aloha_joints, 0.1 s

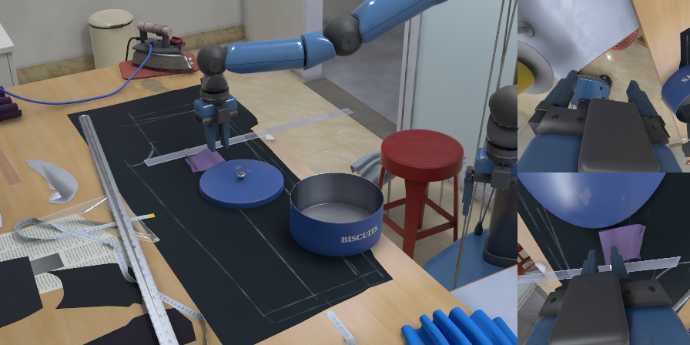R joints 60 55 36 0 -92 -107, 398 -769 46, 0 0 -100, 73 -68 0, 26. L joints -29 60 42 0 -102 29, 648 -103 127, 0 0 -100, 0 -100 0, 94. Torso joints 608. Camera 1902 -152 934, -81 -28 -52, -31 95 -3
[-0.511, 1.048, 0.727, 0.000, -1.774, 0.511, 1.00, 1.050, 0.967, 0.635, 0.001, -1.603, -1.867, 0.28, 0.608]

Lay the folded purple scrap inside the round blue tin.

[-0.511, 1.048, 0.725, 0.000, -1.774, 0.511, 1.00, 1.051, 0.970, 0.607, 0.003, -1.572, -1.873, 0.28, 0.608]
